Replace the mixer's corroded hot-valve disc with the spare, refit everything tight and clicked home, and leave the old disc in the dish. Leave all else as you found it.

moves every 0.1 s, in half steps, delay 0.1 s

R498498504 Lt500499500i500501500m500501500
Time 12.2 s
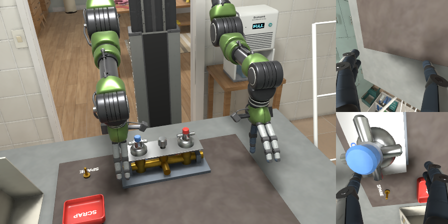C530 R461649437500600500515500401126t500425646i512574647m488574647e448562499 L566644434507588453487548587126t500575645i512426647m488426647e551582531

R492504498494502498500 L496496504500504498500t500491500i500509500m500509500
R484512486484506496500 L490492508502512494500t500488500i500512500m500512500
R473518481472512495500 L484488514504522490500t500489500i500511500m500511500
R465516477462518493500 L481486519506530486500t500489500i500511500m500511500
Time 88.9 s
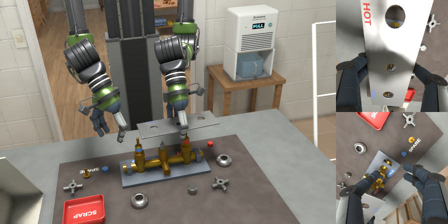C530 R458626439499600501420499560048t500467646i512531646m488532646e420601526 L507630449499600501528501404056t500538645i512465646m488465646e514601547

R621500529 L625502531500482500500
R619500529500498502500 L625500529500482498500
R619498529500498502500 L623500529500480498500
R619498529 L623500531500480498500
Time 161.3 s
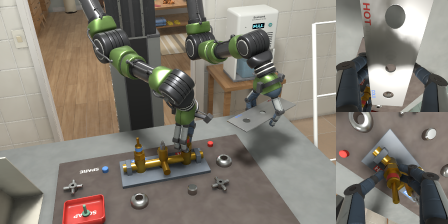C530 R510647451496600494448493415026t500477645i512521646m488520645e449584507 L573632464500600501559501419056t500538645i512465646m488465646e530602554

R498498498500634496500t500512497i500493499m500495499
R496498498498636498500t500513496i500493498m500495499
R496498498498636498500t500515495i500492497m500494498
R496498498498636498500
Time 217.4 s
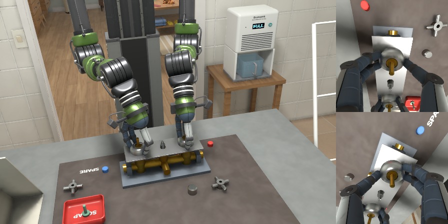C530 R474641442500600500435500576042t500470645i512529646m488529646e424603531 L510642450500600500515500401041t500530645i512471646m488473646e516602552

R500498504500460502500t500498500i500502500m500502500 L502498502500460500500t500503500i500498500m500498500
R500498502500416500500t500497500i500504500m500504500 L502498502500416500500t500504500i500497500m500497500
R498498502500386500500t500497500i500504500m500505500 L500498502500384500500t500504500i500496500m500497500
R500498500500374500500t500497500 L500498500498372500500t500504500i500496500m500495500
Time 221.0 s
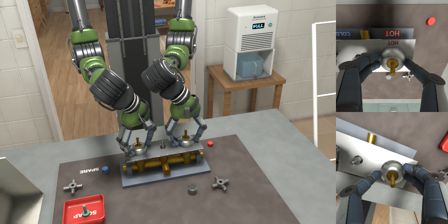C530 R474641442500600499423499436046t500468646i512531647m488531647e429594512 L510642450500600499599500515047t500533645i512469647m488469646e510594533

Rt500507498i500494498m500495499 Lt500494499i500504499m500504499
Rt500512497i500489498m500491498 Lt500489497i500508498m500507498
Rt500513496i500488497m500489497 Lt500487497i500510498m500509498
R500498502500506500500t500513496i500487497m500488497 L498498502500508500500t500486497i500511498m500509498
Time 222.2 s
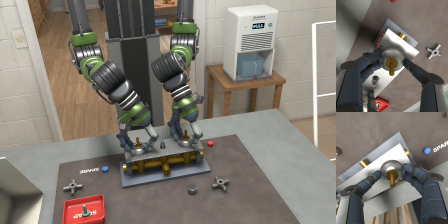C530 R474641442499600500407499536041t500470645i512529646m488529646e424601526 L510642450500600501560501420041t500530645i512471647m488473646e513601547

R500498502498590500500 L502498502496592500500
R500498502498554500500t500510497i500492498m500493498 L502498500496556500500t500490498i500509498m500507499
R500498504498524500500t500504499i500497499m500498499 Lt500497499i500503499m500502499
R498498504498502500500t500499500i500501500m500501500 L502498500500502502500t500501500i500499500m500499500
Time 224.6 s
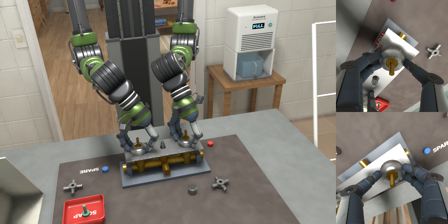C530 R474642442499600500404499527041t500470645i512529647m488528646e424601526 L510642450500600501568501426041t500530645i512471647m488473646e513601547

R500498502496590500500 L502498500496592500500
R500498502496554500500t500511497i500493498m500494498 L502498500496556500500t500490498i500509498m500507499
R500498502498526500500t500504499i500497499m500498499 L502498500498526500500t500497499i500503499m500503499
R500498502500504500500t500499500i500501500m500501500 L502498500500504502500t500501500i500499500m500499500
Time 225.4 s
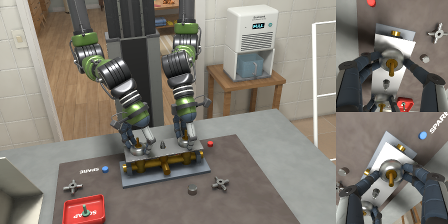C530 R474642443499600500417499556048t500466645i512531647m488531646e424602531 L510642450499600501541501409048t500534645i512468647m488469646e516602551

R500498500500370498500 L500498500498370498500
R500496500502370498500t500499500i500502500 L500498500500368498500
R500498500502370500500 L500498502500368500500t500500501
R502496500502376500500t500504500i500496500m500496500 L500498502500374500500t500496500i500504500m500504500
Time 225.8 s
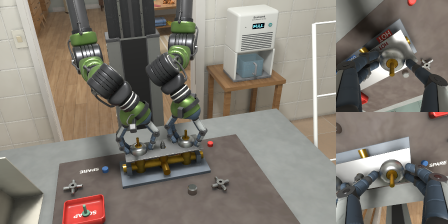C530 R474642443499600499402499480055t500462645i512535647m488535646e425599521 L510642450499600499594501465055t500538645i512465646m488465646e512599542

R502498502502408500500t500505500i500495500 L500498502502408498500t500490500i500505500m500505500
R502496504502446500500t500505500i500495500m500495500 L502498502502444498500t500495500
R500498504502476500500t500505500i500495500m500495500 Lt500495500i500505500m500505500
Rt500505500i500495500m500500501 Lt500501500i500505500m500504500
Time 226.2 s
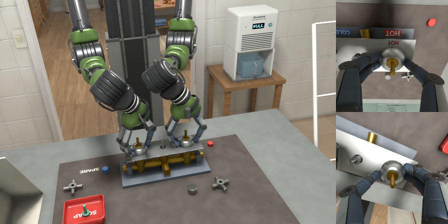C530 R474642442500600499424499434047t500467645i512531647m488531646e429594512 L510642450500600499599500517046t500532645i512469646m488470646e510594533

Rt500501500i500499500m500499500 Lt500495499i500503500
Rt500505499i500495499m500496499 Lt500489498i500506499m500505499
Rt500510497i500491498m500491498 Lt500484496i500508498m500508498
R500498502500508500500t500513496i500489497m500489497 L500498504500506500500i500509498
R500498502498544500500 L498498504500544500500t500485496i500511497m500510497
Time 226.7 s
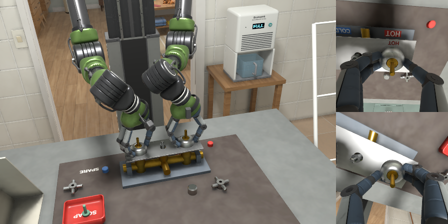C530 R474642442500600500426500433044t500469645i512530647m488531647e429594511 L510642450500600500598500518042t500531645i512471647m488472646e510593532

R500498502498586500500t500513497i500488497m500489498 L496498504500586500500m500510498
R500496502498616500500 L498498504500618500500
R500496502498626498500 L498498504500628500500m500509498
R500498502498628498500 L500498504498632500500
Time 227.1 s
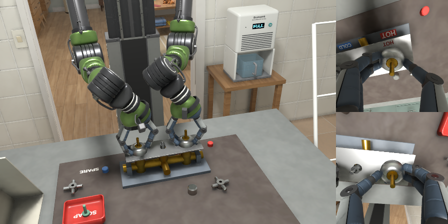C530 R474642442499600500405499469042t500470645i512529646m488529646e426597517 L510642450499600500597501478041t500530645i512471646m488473646e511597538

R500498502498628498500 L500498504498632500500
R500498502498628498500 L500498504498632500500
R500498502498622498500 L500498502496626500500
R500496502496592500500 L502498502496594500500
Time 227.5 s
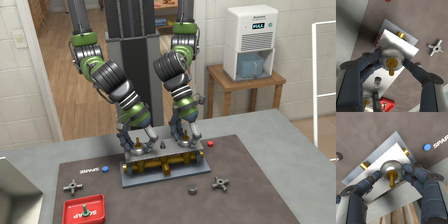C530 R474642442499600500411499545042t500470645i512529646m488529646e424602528 L510642450500600501552501415041t500530645i512471646m488473646e514601549

R500496502498554500500t500510498i500492499m500493499 L502498500496556500500t500490497i500509498m500507498
R500498502498524500500t500503500i500497500m500498500 L502498500498526500500t500497500i500503500m500503500
R500498502500502500500t500499500i500501500m500501500 L502498500498504500500t500501500i500499500m500499500
R500498504500460502500t500498500i500502500m500502500 L502498500500460500500t500503500i500498500m500498500
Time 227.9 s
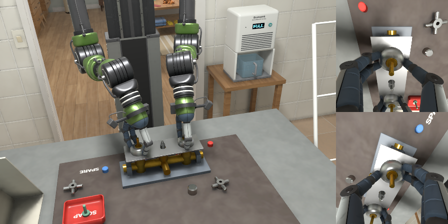C530 R474642442500600500437500578043t500469645i512529647m488529647e424603532 L510642450500600500512500401041t500530645i512470646m488472646e516603552

R500498504500416502500t500497500i500503500m500503500 L502500502500414500500t500504500i500497500m500497500
R498498502500384500500t500496500i500504500m500504500 L500500502500384500500t500504500i500496500m500497500
R498498500500374500500 L500498500498372500500t500504500i500496500m500495500
R500498500500370498500 L498498500498370498500t500504500
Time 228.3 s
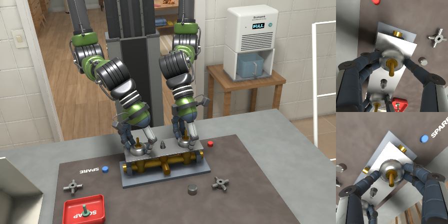C530 R474642443499600500417499556048t500466645i512532647m488531647e424602529 L510642450499600501541501409048t500534645i512468647m488470647e515602549

R502498500502370498500m500502500 L500498500500370498500t500504500i500498500
R502498502502370500500i500501500 L500498500500370498500t500501500m500498500
R502496502502378500500t500504500i500496500m500496500 L500498500500376500500t500496500i500504500m500504500
R502496502502408500500t500505500i500495500m500495500 L500498502500406498500t500490500m500505500
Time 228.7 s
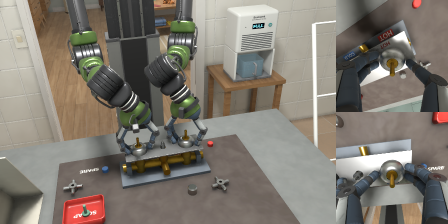C530 R474642442499600499404499471053t500464645i512534647m488534647e426598518 L510642450499600500597500475056t500538645i512465646m488465646e511597539

R502496502502444500500t500505500i500495500 L500498504502444500500t500495500i500505500
R500498504t500505500i500495500m500495500 L500498504502476500500t500496500i500505500m500505500
R500498504500500500500t500502500i500498500m500498500 L500498504502498500500t500501500i500504500m500504500
R500498504500542500500t500506499i500494499m500494499 L500498504500542500500t500497500i500501500m500502500
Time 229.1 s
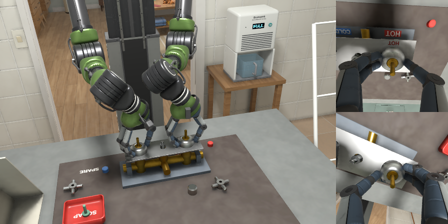C530 R474642442500600499425499433045t500469645i512531647m488531647e429594512 L510642450500600499598500518046t500533645i512470646m488470646e510593532

R500498502500586500500t500511497i500490498m500490498 L498500504500586500500t500491498i500504499m500504499
R500498504500616500500t500513496i500489497m500489497 L500500504500618500500t500486497i500508498m500507498
R500498504498626498500t500515496i500488497m500489497 L500498504500628500500t500486497i500509498m500508498
R500498504498628498500 L500498504498632500500t500486497i500511498m500509498
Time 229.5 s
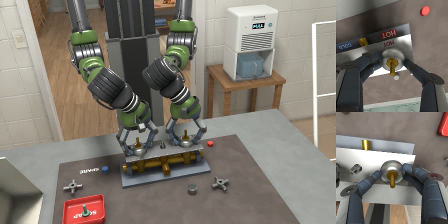C530 R474642442499600500405499469042t500470645i512529647m488529646e426597517 L510642450500600500597500478042t500531645i512471646m488473646e511597538

R500498502498628498500m500490498 L500498504498632500500m500510498
R500498504498630498500 L500498502498632500500
R500496504496624498500 L502498502498624500500
R500496502496592500500 L502498500496592500500
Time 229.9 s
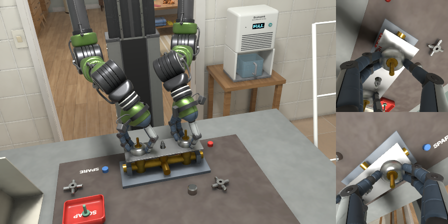C530 R474642442499600501411499545041t500470645i512529646m488528646e424602528 L510642450500600501552501414041t500530645i512471646m488473646e514601549

R500496502498554500500t500511497i500492498m500493498 L502498500496556500500t500490498i500509498m500508498
R500498502498524500500t500504499i500497499m500498499 L502498500498526502500t500497499i500503499m500503499
R500498504498502500500t500499500i500501500m500501500 L502498500498504502500t500501500i500499500m500499500
R500498504500460502500t500498500i500502500m500502500 L502498500498460502500t500503500i500498500m500498500
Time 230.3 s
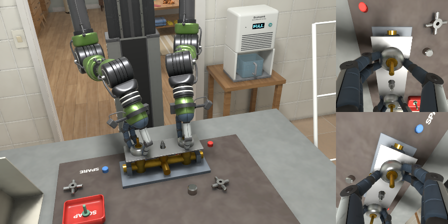C530 R474642442500600500436500577042t500469645i512528646m488528646e424603532 L510642450501600500513500401041t500530645i512470647m488472646e516603552

R500498504500416502500t500497500i500503500m500503500 L502498502498416500500t500504500i500497500m500497500
R498498502500384502500t500496500i500504500m500505500 L500498502500384500500t500504500i500496500m500497500
R498498500500374500500t500496500i500505500m500505500 L500498500500372500500t500504500i500495500m500495500
R500496498502370498500t500497500 L498498500500370498500t500504500
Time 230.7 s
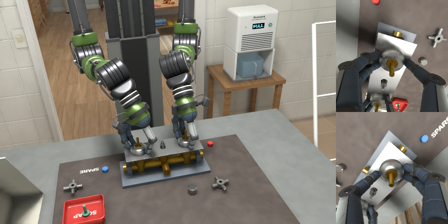C530 R474642443498600499412499547049t500465645i512532647m488532646e424602529 L510642450499600500549501413049t500534645i512467646m488469646e515602550

R500498500502370498500t500499500 L500498500500368498500i500498500
R502498500502370498500i500501500 L500498500500370498500
R502498502502378500500t500504500i500496500m500496500 L502498500500376498500t500496500i500504500m500504500
R502496502502408500500t500505500i500495500 L500498502500408498500t500490500i500505500m500505500
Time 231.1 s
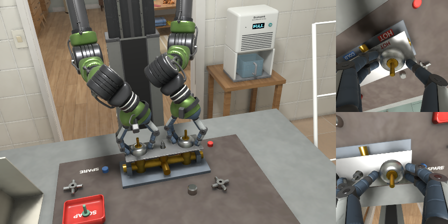C530 R474642442499600499404499471055t500463645i512535646m488535646e426598518 L510642450499600500597501475056t500538645i512464646m488465646e511597539

R502496504502446500500m500496500 L500498502502444500500
R500496504502476500500t500505500i500495500m500496500 L500498504502474500500t500496500i500505500m500505500
Rt500505500i500495500m500500501 Lt500502500i500505500m500504500
Rt500501500i500499500 Lt500499500i500501500m500500501
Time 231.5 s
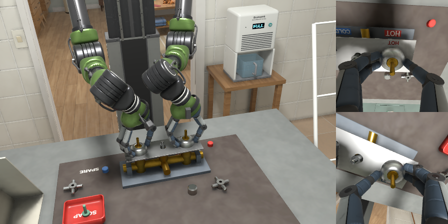C530 R474642443500600500425500434046t500468645i512531647m488532646e429594512 L510642450500600500598500518045t500532645i512469646m488470646e510593532

R500498502t500504499i500496499m500496499 Lt500494499i500502499m500502499
Rt500509498i500492498m500491498 Lt500487498i500505499m500506499
R500498502498508500500t500513496i500489497m500489497 L500500502500508500500t500484496i500509498m500510497
R500498502498544500500t500512497 L498500502500546500500t500486496i500509498m500509498
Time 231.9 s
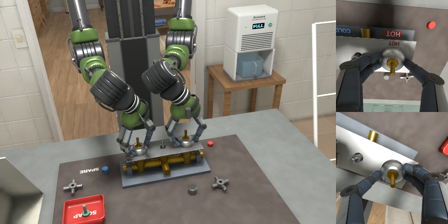C530 R474642443500600500426500433043t500470645i512531647m488531646e429594511 L510642450500600500598500519043t500531645i512471646m488472646e510593532

R498498502498586500500t500513497i500488498m500489498 L498498502500588502500t500486496i500511498m500510498
R498498502498614500500 L498498502500618500500
R498498502498626498500m500490498 L498498502498628500500
R500498504498628498500 L498498504498632500500
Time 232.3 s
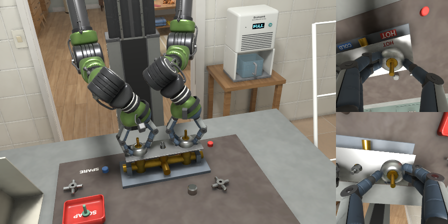C530 R474642442499600499405499468042t500470645i512529647m488529646e426597517 L510642450499600501597501478041t500530645i512471646m488473646e511597538

R500498504498630498500 L500498504498632500500
R498498504498630498500 L500498502498632500500
R498498504498622498500 L500498502496626500500
R498498504498590498500 L500498502496594500500
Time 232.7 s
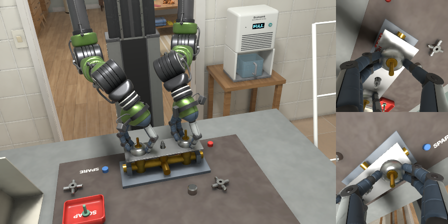C530 R474642442499600500411499545042t500470645i512529647m488529646e424602528 L510642450500600502552502415041t500530645i512471646m488473646e514601549

R500498502498554500500t500511497i500492498m500494499 L502498500496556500500t500490498i500509498m500508498
R498498504498526502500t500504499i500497499m500498499 L502498500496526500500t500497500i500503500m500503500
R498498504500504502500t500499500i500501500m500501500 L502498500498504500500t500501500i500499500m500499500
R498498504500460502500t500498500i500502500m500502500 L502498500498460500500t500502500i500498500m500498500
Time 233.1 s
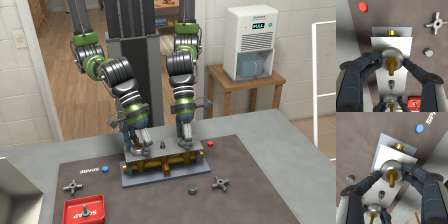C530 R474642442500600500436500577042t500470645i512529647m488529646e424603532 L510642450500600501513501401041t500530645i512470646m488472646e516602552

R498498502500414502500t500498500i500504500m500504500 L502500500500416500500t500503500i500497500m500497500
R500500502500384500500t500497500i500505500m500505500 L500500502498384500500t500504500i500496500m500496500
R500500502500374500500t500497500i500505500m500505500 L498498500498374500500t500504500i500496500m500494500
R500498500502372498500t500497500 L498498500498370498500t500505500i500496500
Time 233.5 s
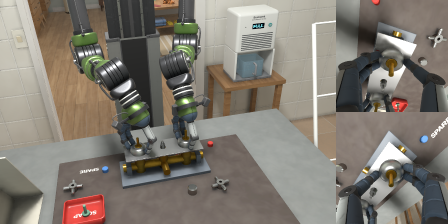C530 R474642443499600499412499547050t500465645i512532647m488532646e424602529 L510642450499600501549501413048t500534645i512468647m488469647e515602549

R500496500502370500500t500499500 L498498500500370498500m500495500
R500496500502370500500 L500498500500368498500t500501500m500498500
R502498502502376500500t500504500i500496500m500496500 L500498502500374500500t500496500i500504500m500504500
R502498502502408498500t500505500i500495500 L502498502500406498500t500490500
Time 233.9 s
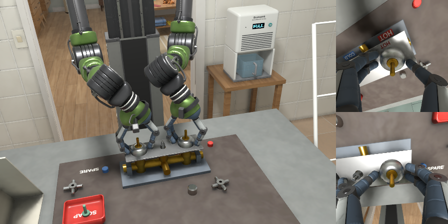C530 R473642443499600499404498471055t500463645i512535647m488535646e426598518 L510642450499600499597500475057t500538645i512464646m488464647e511597539

R502496502502444500500t500505500i500495500m500496500 L502498504502444500500t500495500i500505500m500505500
R500496504t500505500i500495500m500496500 L500498504502476500500t500496500i500505500m500505500
R500498504500500500500t500505500i500495500m500500501 L498498504502500500500t500501500i500505500m500505500
R500498504500542500500t500503499i500497499m500498500 L498498504500544500500t500501500i500504500m500505500
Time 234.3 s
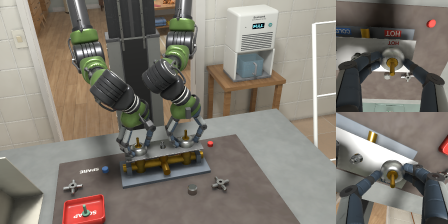C530 R474642443500600499425499433046t500468645i512531647m488531646e429594512 L510642450500600499598500518046t500532645i512469646m488468647e510593532

R500498502500586500500t500507498i500493498m500493499 L498500504500586500500t500495499m500502499
R498498502500616500500t500512497i500490498m500490498 L500500504500616500500t500488498i500505499m500505499
R500498502498626498500t500513497i500490498m500491498 L500498504500628500500t500484497i500509498m500507498
R500498502498628498500t500514496i500489497m500491498 L502498504498632500500t500486497
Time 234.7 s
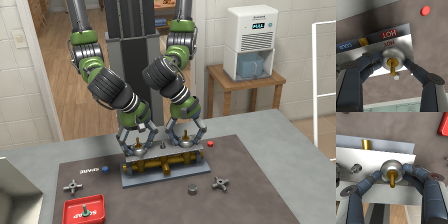C530 R474642442499600500409499460043t500470645i512530646m488530646e426597517 L510642450500600500599500487044t500532645i512471647m488472646e511597538

R500498502498630498500 L500498502498632500500t500486496i500512497m500509498
R498498504498630500500i500489498 L500498502498632500500
R498496504496624500500t500514497 L502498502496626500500t500487497m500510498
R500496502496590500500i500490498m500493499 L502498502496592500500
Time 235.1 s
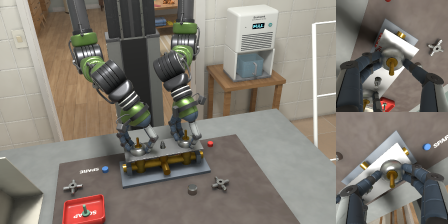C530 R474642442499600501411499545041t500470645i512529646m488528646e424602528 L510642450500600501552501414041t500530645i512471647m488472646e514601549

R500496502496554500500t500511498i500493499m500495499 L502498500496554500500t500490498i500510498m500507498
R500498502498524500500t500504499i500498499m500498499 L502498500498526500500t500497499i500503499m500503499
R498498502498504500500t500499500i500501500m500501500 L502498500498504500500t500501500i500499500m500499500
R498498504500460502500t500498500i500502500m500502500 L502498500498460500500t500502500i500498500m500498500
